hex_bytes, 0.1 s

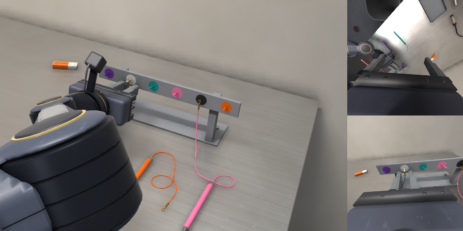R -58 414 710, 38 21 90, 92 0 -39, 20. L -249 207 682, 0 100 0, -38 0 93, 110. Camera 501, 5 55 83, 100 -8 0

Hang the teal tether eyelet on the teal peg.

800800800800800800FFF800800800800800800000
